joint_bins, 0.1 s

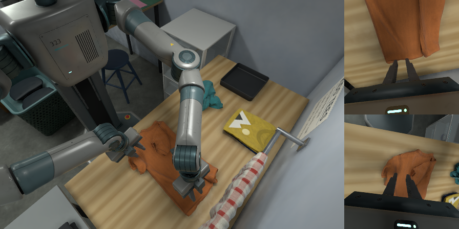R joints 92 35 -113 121 -98 52 -89, 493 -66 856, 0 33 -95, 9 94 32, 31. L joints 82 1 -94 55 73 -74 52, 783 -38 850, 25 0 -97, 8 100 2, 28. Torso joints 701. Base. Camera 825 -216 1608, -39 42 -82, 74 67 0

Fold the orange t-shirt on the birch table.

130 125 125 128 127 135 131 63 127 122 129 120 129 127 126 57 128 128 128 128
